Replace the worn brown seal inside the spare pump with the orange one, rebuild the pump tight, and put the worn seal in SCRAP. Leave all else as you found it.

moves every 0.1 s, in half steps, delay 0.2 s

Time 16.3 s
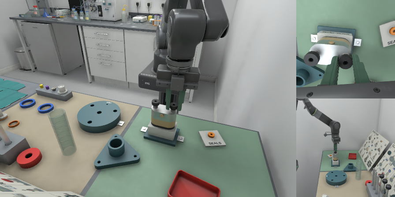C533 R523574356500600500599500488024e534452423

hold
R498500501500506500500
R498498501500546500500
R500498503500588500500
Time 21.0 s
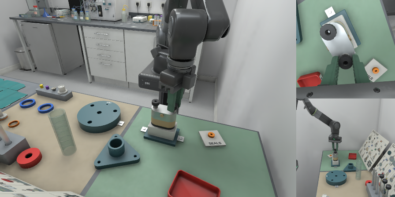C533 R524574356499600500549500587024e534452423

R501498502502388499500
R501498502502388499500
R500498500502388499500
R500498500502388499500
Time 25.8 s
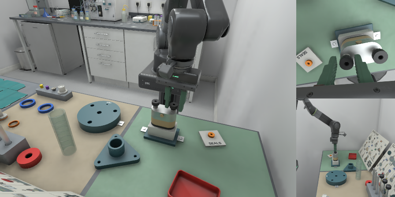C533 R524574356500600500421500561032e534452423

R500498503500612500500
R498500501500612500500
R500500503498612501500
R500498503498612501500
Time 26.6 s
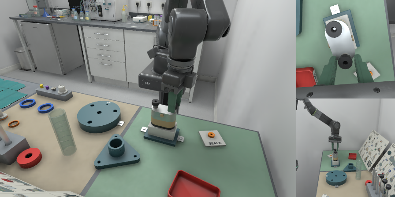C533 R524574356500600501569500573032e534452423

R501500502500566500500
R500500503500524500500
R500498503
R500498503500500500468
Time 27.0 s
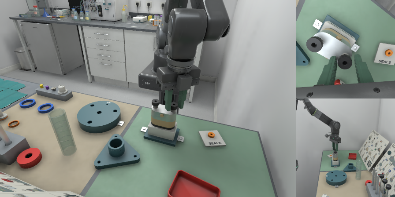C533 R524574356500600501595500530032e534452423

hold
hold
hold
hold
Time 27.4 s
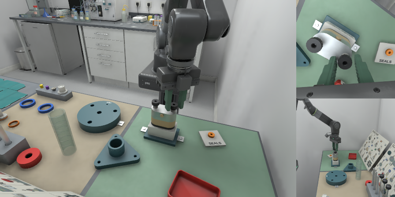C533 R524574356500600501595500530024e534452423

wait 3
R501498504500452500500
R501498504499406498500
R501498504500390500500
R500498503500388500500
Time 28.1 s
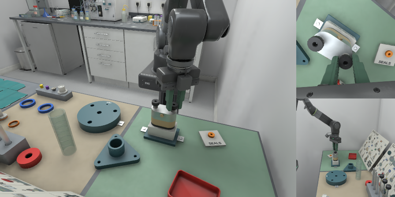C533 R524574356500600500586500552024e534452423

R500498503500386500500
R500498503502386499500
R500498503502388499500
R500498500500388500500
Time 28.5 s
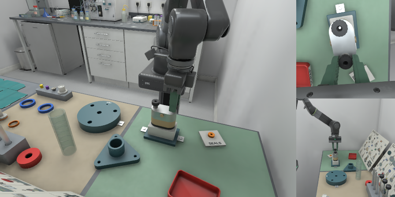C533 R524574356499600500519500598024e534452423

R500498500500388500500
R500498500500388500500
R500498500500388500500
R500498500500388500500
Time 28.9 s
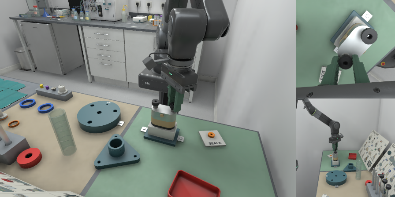C533 R524574357500600499440500580024e534452424

R502498499500388500500
R502498499500388500500
R502498499500388500500
R502498499500386500500
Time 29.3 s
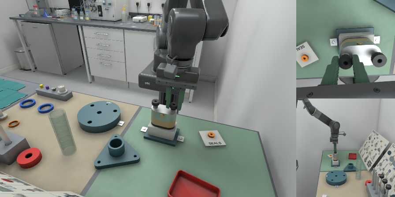C533 R523574357500600499400500509024e534452424

R502498499500386500500
R504498499500388500500
R504498499500388500500
R504498499500388500500
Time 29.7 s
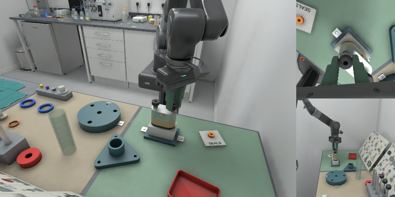C533 R523574357500600499427500432024e534452424

R504498499500388500500
R504498499502388499500
R504498502502388499500
R504498502500388500500
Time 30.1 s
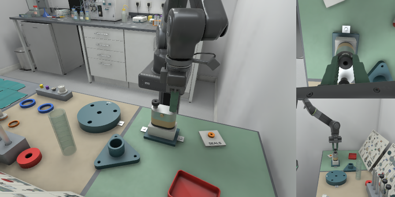C533 R523574356500600500501500400024e534452423

R504498502500388500500
R504498502502388499500
R504498502502388499500
R503498503500394500510
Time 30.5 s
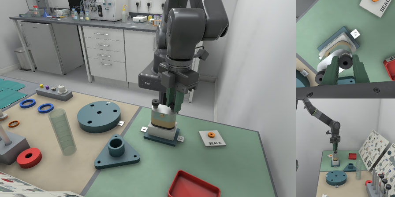C533 R523574356500600500575500434024e534452423

R503498503500434500509
R503498503500476500500
hold
hold
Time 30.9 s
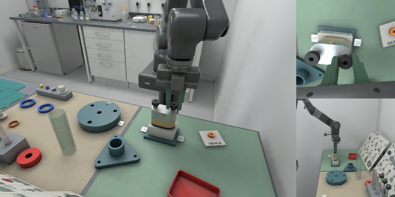C533 R523574356500600500599500489024e534452423

hold
R500500503502508499500
R500498503500548500500
R498498501500590500500
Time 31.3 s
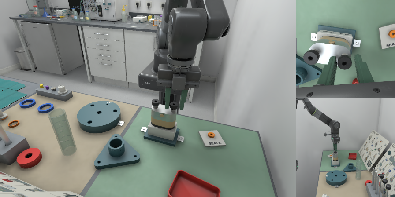C533 R524574356500600500599500489033e534452423

R500498503500608500500
R500500503500610500500
R500500503498612501500
R500498503498612501500
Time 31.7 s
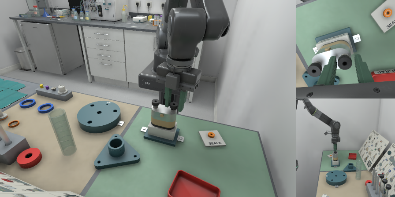C533 R524574356500600500573500431033e534452423

R501498502500612500500
R500498500500612500500
R498498501500612500500
R500498503500612500500
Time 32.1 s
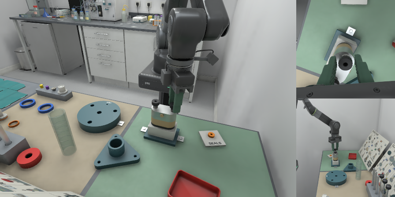C533 R524574356500600500498500400033e534452423

R500498503500612500500
R500500503500612500500
R500500503500612500500
R500498503500612500500
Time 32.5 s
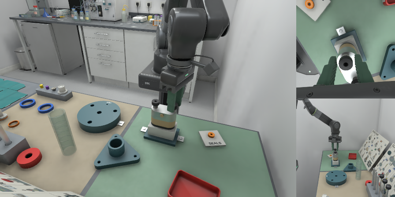C533 R524574356500600500424500435033e534452423

R498498501498612501500
R498498501498612501500
R500498503500612500500
R500498503500612500500
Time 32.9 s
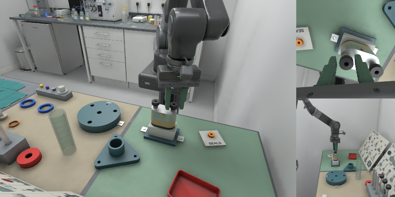C533 R524574356500600500401500513033e534452423

R500500503500612500500
R500500503500612500500
R498498501500614500500
R498498501498614501500
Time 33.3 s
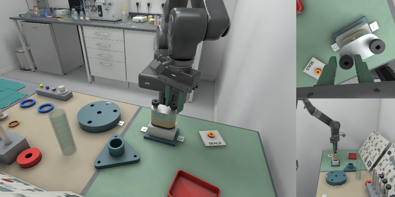C533 R524574356500600500443500582033e534452423

R500498503498612501500
R501498504498612501500
R500498503500612500500
R498500501499612498500
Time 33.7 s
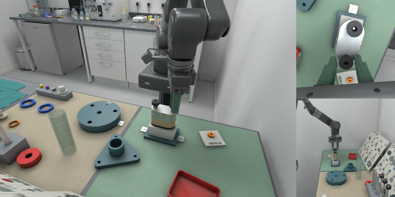C533 R524574356499600500523500597033e534452423

R498500501498612501500
R500498503498604501500
R501498502500566500500
hold
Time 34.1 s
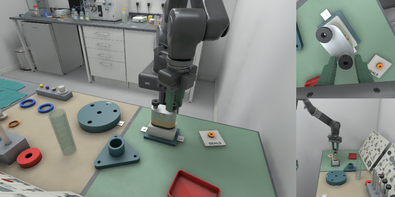C533 R524574356500600501588500548033e534452423

hold
R500498503500500500468
hold
hold
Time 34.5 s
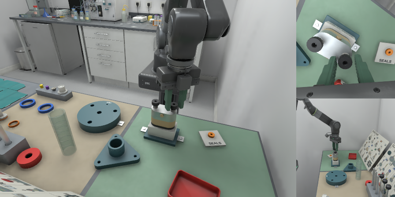C533 R524574356500600501595500530033e534452423

hold
hold
hold
R501500504500452500500
R501498504499406498500
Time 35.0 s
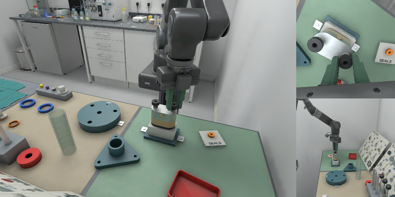C533 R524574356500600501595500530024e534452423

R500498503499390498500
R500500503500388500500
R500500503500388500500
R500500503502388499500
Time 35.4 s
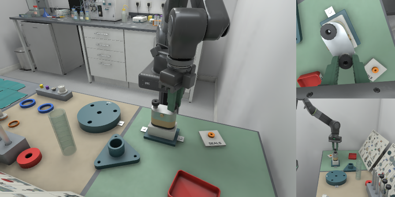C533 R524574356499600500549500587024e534452423

R500500503500388500500
R500500500500388500500
R500500500502388499500
R500500500500386500500
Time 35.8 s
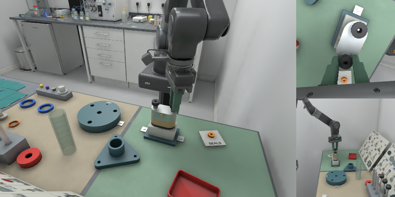C533 R524574356499600500468500595024e534452424

R500500500500386500500
R500498500500388500500
R502500499500388500500
R502500499500388500500
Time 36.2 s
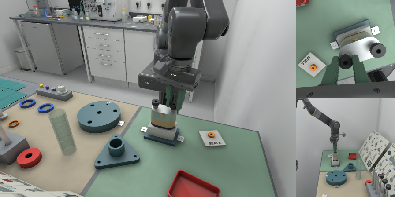C533 R524574357500600499408500539024e534452424

R502500499500388500500
R502500499500388500500
R502498499500388500500
R502498499500388500500
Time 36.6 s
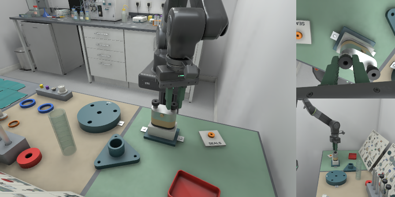C533 R523574357500600500409500458024e534452424

R503500500500388500500
R504500499500388500500
R504500499500388500500
R504500499500388500500
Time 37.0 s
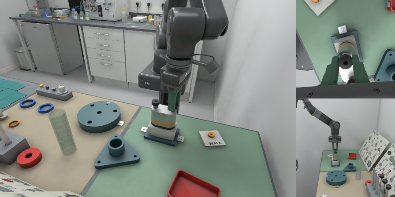C533 R523573356500600500470500405024e534452424

R504500502500388500500
R504500502502386499500
R504500502502386499500
R504500502502388499500
